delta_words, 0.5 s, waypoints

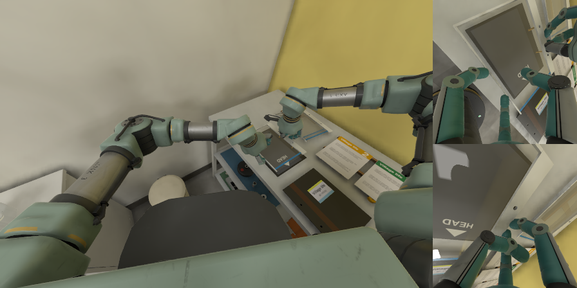R 324 497 443, 29 94 18, 80 -35 49, 23, tips 0 28 100, 13 10 146, -11 10 146. L 182 484 357, 50 81 30, 69 -59 43, 64, tips 0 40 146, 35 -20 147, -35 -20 147. Base. Head -8 51. Camera 1338, 0 78 63, 100 0 0

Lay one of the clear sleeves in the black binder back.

R right 23 down 20 away 12 tipaway 0 close 15t500500500i498496498m501496498 L right 26 down 20 away 16 tipaway 0 close 2t500500500i500503500m500505500 B500500500
